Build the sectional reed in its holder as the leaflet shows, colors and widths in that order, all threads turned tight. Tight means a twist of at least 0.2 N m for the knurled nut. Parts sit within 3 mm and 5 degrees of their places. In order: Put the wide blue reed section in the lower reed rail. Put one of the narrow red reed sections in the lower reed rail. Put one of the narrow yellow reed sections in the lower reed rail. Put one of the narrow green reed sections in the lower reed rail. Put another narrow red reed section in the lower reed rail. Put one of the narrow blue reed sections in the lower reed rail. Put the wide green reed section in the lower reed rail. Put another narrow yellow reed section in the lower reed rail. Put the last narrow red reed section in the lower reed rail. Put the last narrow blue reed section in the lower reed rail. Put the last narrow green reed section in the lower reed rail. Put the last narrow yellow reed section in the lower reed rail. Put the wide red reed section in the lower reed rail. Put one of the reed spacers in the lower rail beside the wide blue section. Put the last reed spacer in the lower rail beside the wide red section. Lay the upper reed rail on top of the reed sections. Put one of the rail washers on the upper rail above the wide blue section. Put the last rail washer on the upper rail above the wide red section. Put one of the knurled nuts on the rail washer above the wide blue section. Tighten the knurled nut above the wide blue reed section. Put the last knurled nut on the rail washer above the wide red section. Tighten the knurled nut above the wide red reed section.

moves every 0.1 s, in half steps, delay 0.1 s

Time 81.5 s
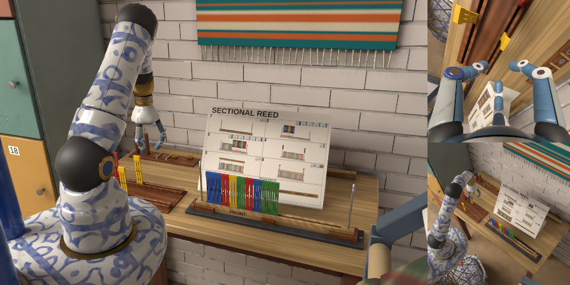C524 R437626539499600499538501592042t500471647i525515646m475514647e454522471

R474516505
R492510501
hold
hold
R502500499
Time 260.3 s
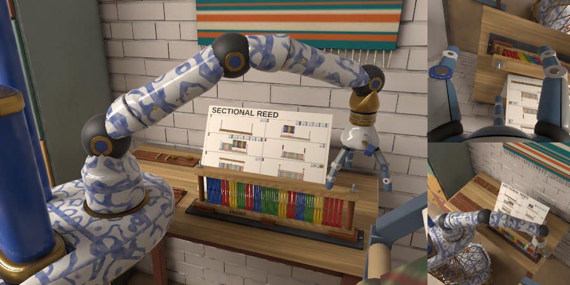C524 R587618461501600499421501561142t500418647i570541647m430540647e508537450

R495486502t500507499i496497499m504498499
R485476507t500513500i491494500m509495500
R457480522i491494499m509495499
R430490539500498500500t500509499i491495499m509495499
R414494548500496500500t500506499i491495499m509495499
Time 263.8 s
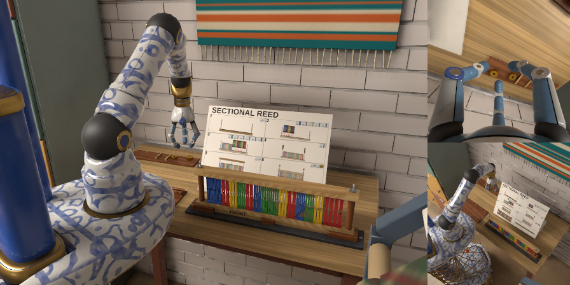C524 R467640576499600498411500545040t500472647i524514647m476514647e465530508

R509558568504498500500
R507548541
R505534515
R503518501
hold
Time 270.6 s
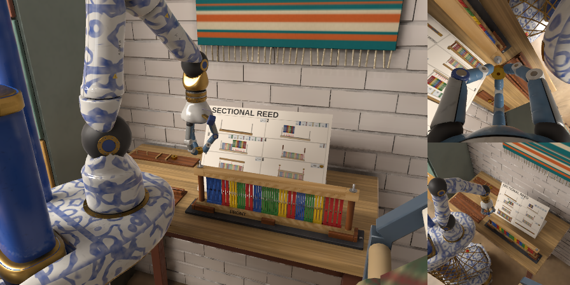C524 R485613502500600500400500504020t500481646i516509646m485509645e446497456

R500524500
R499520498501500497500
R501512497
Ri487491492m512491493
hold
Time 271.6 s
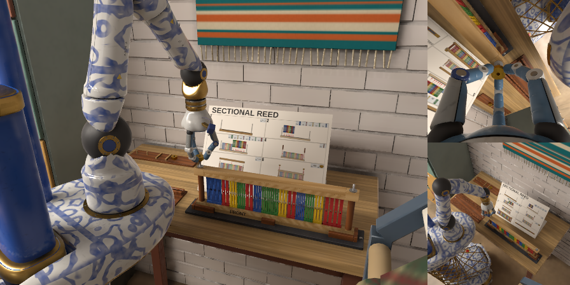C524 R485619502502600500400502504020t500481646i515509645m485509645e450498457

R500504500
hold
hold
hold
R500506500
R500512500
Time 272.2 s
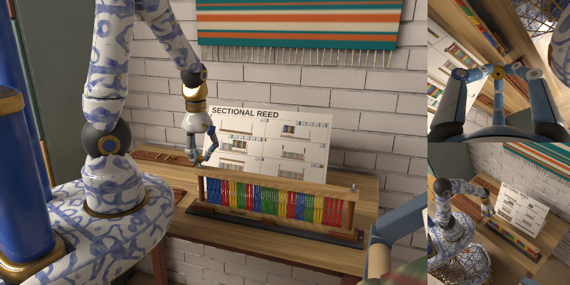C524 R485620502502600500400502504020t500481646i515509645m485509645e451498458

R500512500
R500512500
hold
R500502500
hold
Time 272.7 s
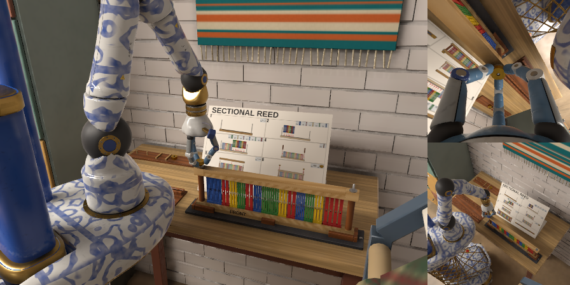C524 R485623502502600500400502504020t500481645i515509645m485509645e454499459

hold
R500502500498508501500
R500502500500518500500
R500502500500534500500
R500500500500552500500
R500500500502578499500
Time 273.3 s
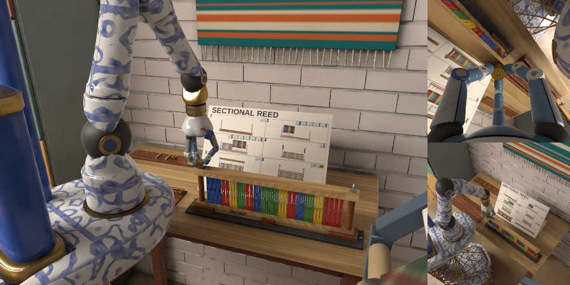C524 R485623502502600500402502519020t500481645i516509645m485509645e454499459

R502500499502602499500
R502500499502612499500
R502500499502612499500
R501500497502612499500
R501500497502612499500
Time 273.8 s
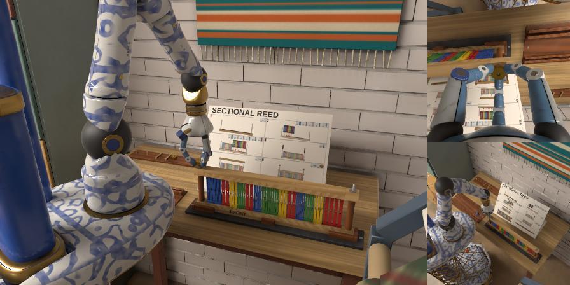C524 R485623502502600500456501590020t500481645i516509645m485509645e452498460

R502500499502612499500
R500500500502612499500
R499500498502614499500
R499500498502614499500
R499500498502612499500
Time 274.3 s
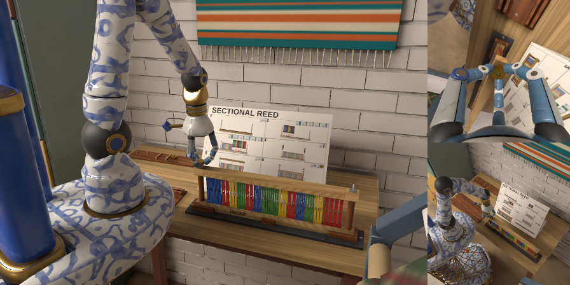C524 R486623502502600500558499581020t500481645i516509645m485509645e451498461

R499500498502612499500t500512494i488492493
R497500499501612497500
R497502499501612497500
R498500501502612499500
R498500501502612499500
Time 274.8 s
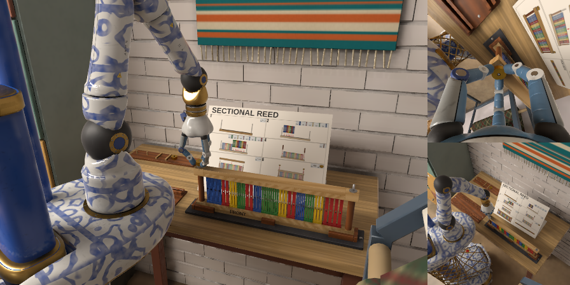C524 R485623502502600500599498487020t500482645i516509645m485510646e450498462

R498502501501612497500
R497500499501612497500
R497500499502612499500i486491493m511489493
R498500501502612499500
R499500503501612497500
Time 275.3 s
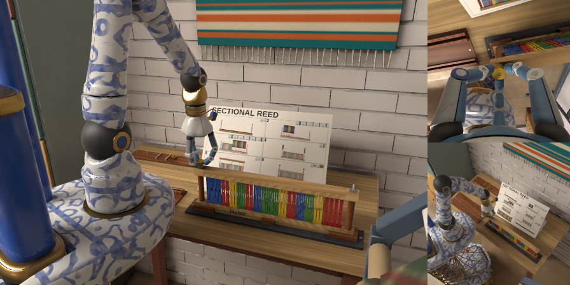C524 R485623502502600500536499407020t500482645i516509645m485510645e449498463

R499502503501608497500
R500500500502590499500
R500500500500568500500
R500500500500538500500
R498500501500512500500
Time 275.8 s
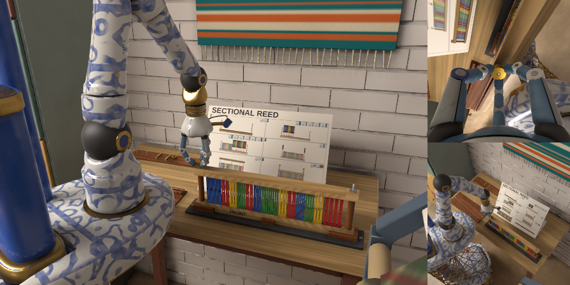C524 R485623502502600500449501414020t500482645i516509645m485509645e448498464

hold
R500500500500500500500
Rt500509496i489494495m509493495
R500500500500498500500t500503499i496498499m503497499
Rt500499500i501500500m499500500
R498502501500494500500t500499500i501500500m499501500
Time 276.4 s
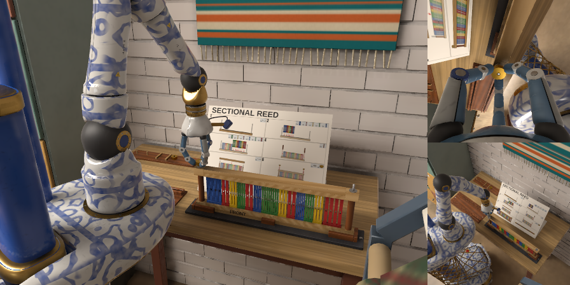C524 R485623502502600500444501417021t500481645i516509646m485509646e448498464

R498502501500490500500t500498500i502501500m498501500
R500500500500480500500t500498500i502501500m498501500
R500500500500466500500t500495500i505503500m494503500
R500500500498446501500t500494500i506503500m494503500
R502500499498430501500t500495501
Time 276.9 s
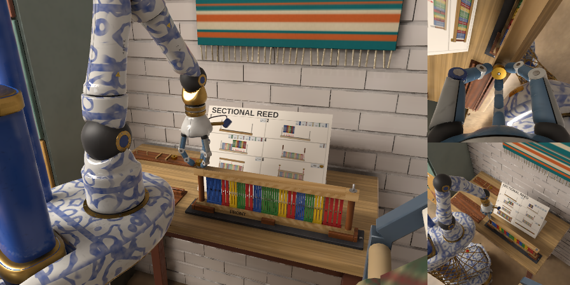C524 R485623502502600500459501409028t500477645i520511646m482511646e448498464

R502500499499412503500m497502501
R500498500499398503500
R500498500498392501500i500501500
R500498500498392501500m499500500
R500500500499392503500
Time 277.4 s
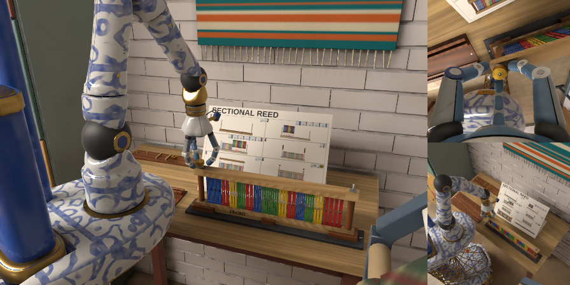C524 R485623502502600499543498410039t500472646i525514646m476514647e449498464

R500500500499392503500
R500500500499392503500
R500498500498392501500
R502498499498392501500
R502500499499392503500
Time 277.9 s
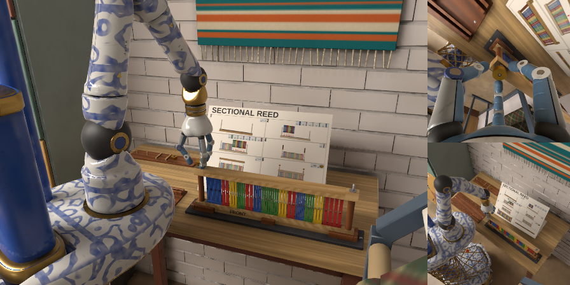C524 R485623502502600499600498491040t500472646i524514646m476514646e450498463

R500500500499392503500
R500500500498392501500
R500498500498392501500
R500498500499392503500
R500500500498392501500
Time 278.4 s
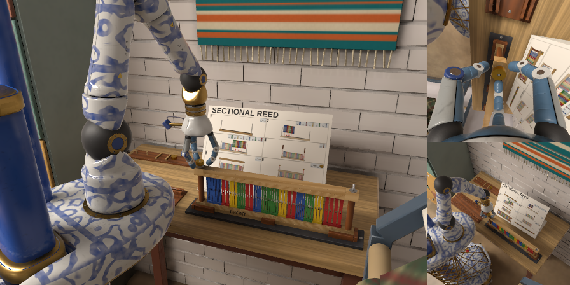C524 R485623502502600500558499581040t500472646i524514646m476514646e450498462

R500500500498392501500
R500500500498392501500
R502500499498392501500
R500498500498392501500
R500498500498392501500
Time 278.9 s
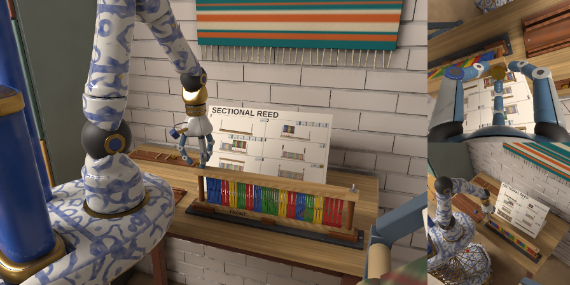C524 R485623502502600500459501591040t500472646i524514646m476514646e452498461

R500498500498392501500
R500500500498396501500
R500500500498410501500
R499500498498432501500
R500498500500462500500
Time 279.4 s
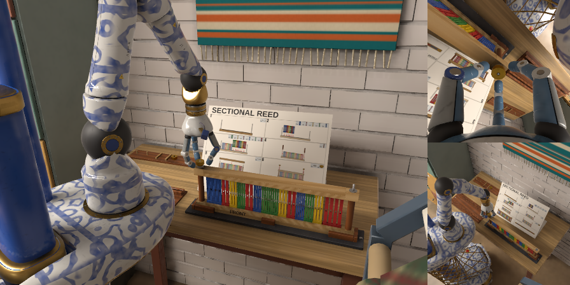C524 R485623502502600500402502517040t500472646i524514646m476514646e452498460

hold
R500500500
hold
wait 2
Rt500505500i496497500m505498500
R501500497499500503500t500511500i491495500m510495500
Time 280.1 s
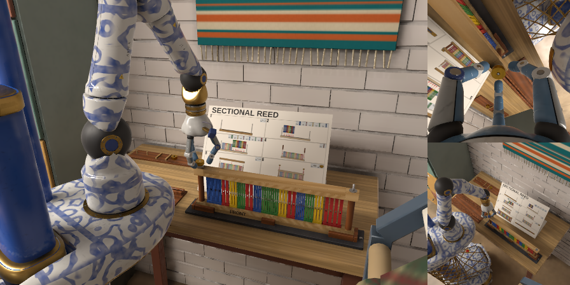C524 R485623502502600500400502501040t500472646i524514646m476514646e452498459

Ri491494500
Rt500503499i496498499m504497498
Rt500505497i494496496m507495495
Rt500509495i490494494m512492493
hold
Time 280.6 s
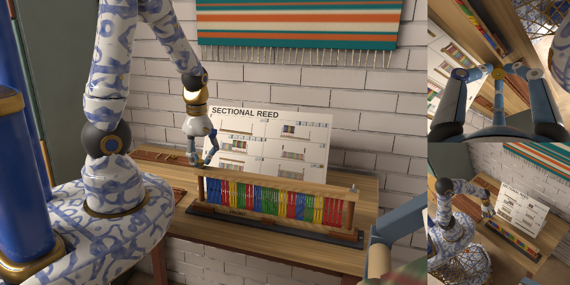C524 R485623502501600499400501501023t500480646i516509645m483510646e453498459

Rt500508497i492496497m510494496
R500498500500506500500t500506498i494497498m507496497
R500498500502514499500
R500498500502526499500
R500498500500544500500m507494496
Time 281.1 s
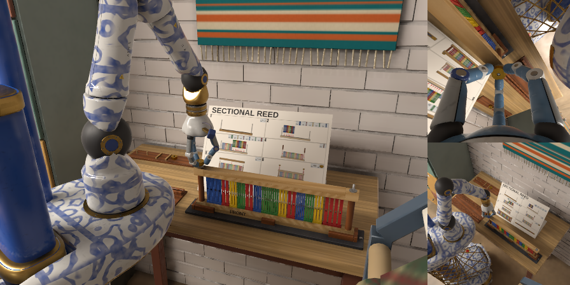C524 R485623502502600500400502508022t500481646i516509645m484510646e453498459

R500500500500572500500
R500500500500596500500
R499498498499606498500t500508497i491496496m509493496
R500500500501610497500t500509496i490495495m510492495
R500500500502612499500i489495495
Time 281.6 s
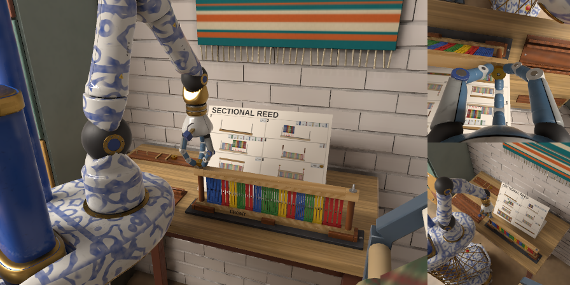C524 R485623502502600499437501578022t500481646i516508645m484510646e452498460

R500498500502610499500t500509496m510491494
R500500500500610500500
R500500500500610500500
R500498500501610497500
R500500500501608497500
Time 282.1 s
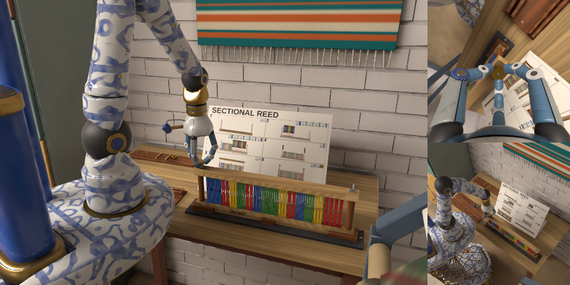C524 R485623502501600500538500593021t500481646i516508645m484510646e451498462

R499500498502610499500
R501498497502610499500
R502500499502610499500
R500500500502610499500
R500500500499610498500
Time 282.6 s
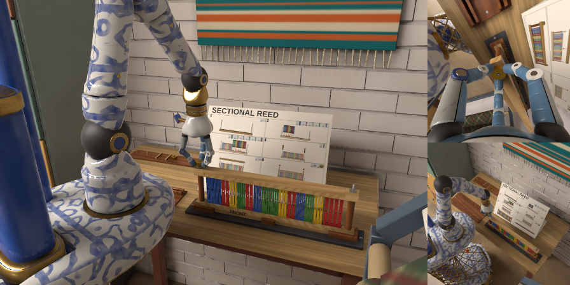C524 R485623502501600500599499513021t500481646i515508645m484510646e450498462

R499500498499610498500
R500500500502610499500
R500500500502610499500
R499500498499610498500
R499500498499610498500
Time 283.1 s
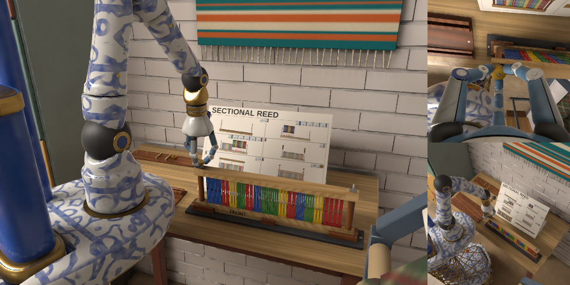C524 R485623502501600500560499420021t500481646i516509645m484510646e449498463

R500500500501608497500
R500500500501606497500
R500500500502590499500
R500500500500568500500
R500500500500538500500e505500496
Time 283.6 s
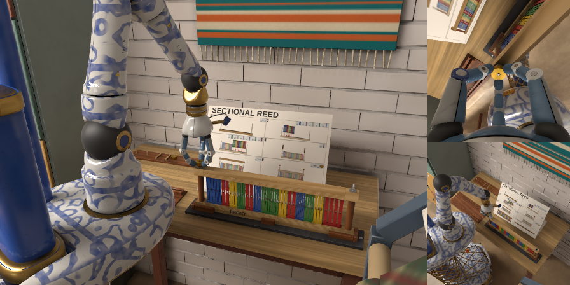C524 R485623502501600500471501404021t500481646i516509645m484510646e448498464

hold
Rt500506497i493498497m506494497
Ri494498497
Rt500505498i495498498m504496498
Rt500502499i498499499m502499499
R499500498500498500500t500499500i501500500m500501500
R500500500500494500500m499501500
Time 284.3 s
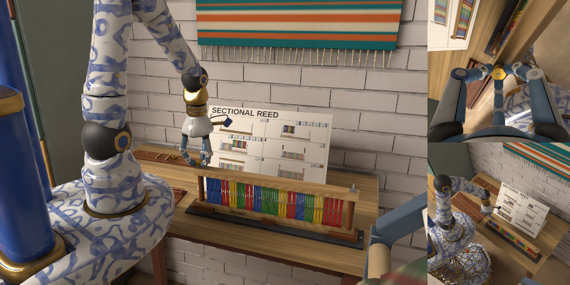C524 R485623502501600500461501408022t500480646i516509645m483510646e448498464

R500500500500490500500t500498500i501501500m499501500
R500500500500480500500t500498500i502501500m498501500
R500500500498466501500t500494500i505503500m495503500
R500498500498448501500i506504501m495503500
R500498500500430500500
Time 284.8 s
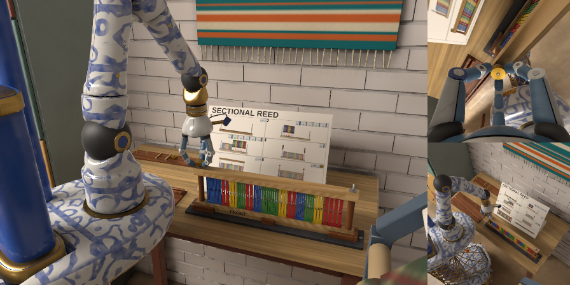C524 R485623502501600500477500403029t500477646i519510645m481512646e449498464

R500500500500408500500m497501500
R500500500499392503500
R500500500499386503500i501501500
R500500500498386501500
R500500500498388501500
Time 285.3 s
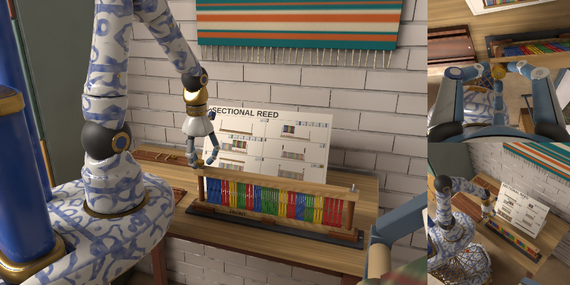C524 R485623502501600500562499422039t500473646i523513646m476514646e449498463

R500500500499388503500
R500500500499386503500
R500498500501386502500
R500498500499386503500
R500500500498386501500
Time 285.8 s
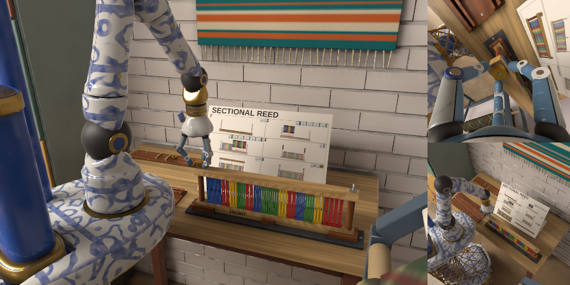C524 R485623502502600500598499519039t500473646i524514646m476514646e450498462

R500500500498386501500
R500500500499384503500
R500500500499386503500
R500500500498386501500
R500500500500386500500
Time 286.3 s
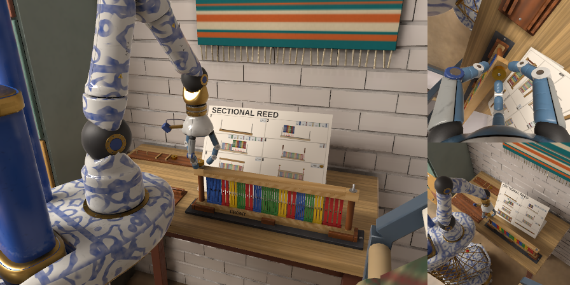C524 R485623502501600500528500596039t500473646i524514646m476514646e451498461

R500500500501386502500
R502500499499386503500
R500500500498386501500
R500498500498386501500
R500498500500390500500
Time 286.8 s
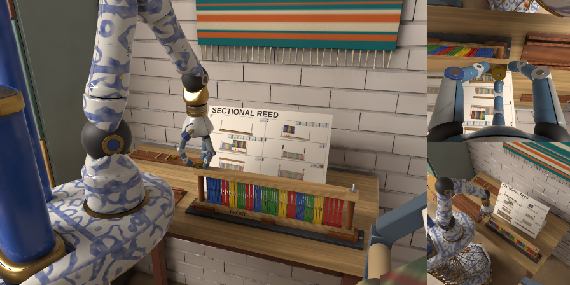C524 R485623502501600500427501568039t500473646i524514646m476514646e453499460

R500500500500408500500
R500500500500432500500
R500500500500462500500
hold
hold
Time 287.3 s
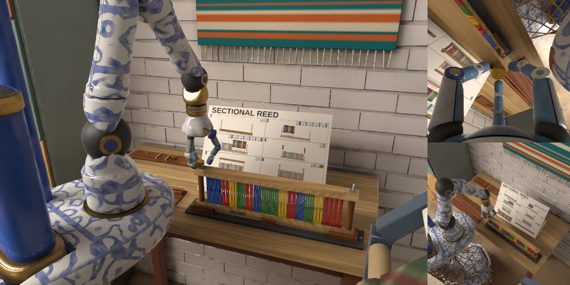C524 R485623502502600500400502500039t500473646i524514646m476514646e453499459

R499498498t500502500i498499500m502499500
Rt500507500i493496500m507496500
Ri495497500m505497500
Rt500503499i495497498m505498498
Rt500500501i499499500m501500500
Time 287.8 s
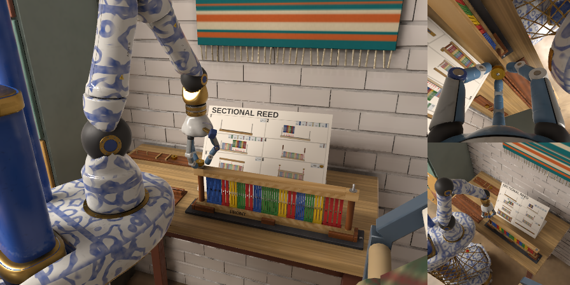C524 R485623502502600500400502500029t500478646i519511646m480511646e453498459

Rt500503501i497498501m503498501
Rt500503501i498499501m502499501
Rt500505500i496498500m503498500
R500500500500506500500t500503498i497498498m503498498
R500500500500512500500t500506497i493496496m507496496
